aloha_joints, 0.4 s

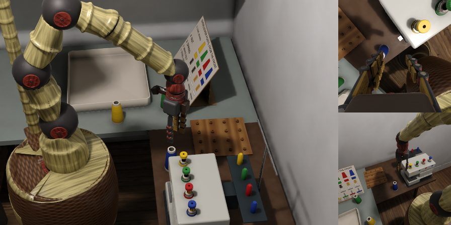R joints 17 -12 33 114 -1 46 40, 407 -116 278, -1 -1 -100, -83 -55 1, 52. Torso joints 253. Base. Camera -168 -1185 1521, 33 65 -69, 89 -46 0
[0.294, -0.208, 0.568, 1.992, -0.014, 0.797, 0.700, 0.39, 0.253, 0.000, 0.000, 0.000]

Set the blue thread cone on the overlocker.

[0.132, -0.106, 0.668, 1.977, 0.002, 0.607, 0.242, 0.40, 0.253, 0.000, 0.000, 0.000]
